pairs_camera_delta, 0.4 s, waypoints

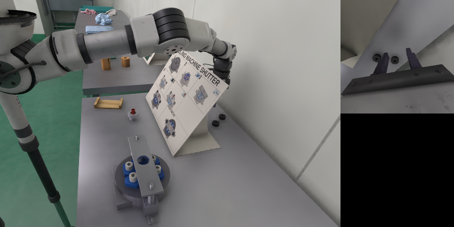R 199 -56 887, -9 83 56, 27 -52 81, 48. Base. Camera 503, 8 -83 -56

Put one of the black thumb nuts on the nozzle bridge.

position x=+33 y=+24 z=-21 rotation rx=+2.3 ry=-17.9 rz=-18.8 | base forward=+0 left=+0 turn_left=+0.0
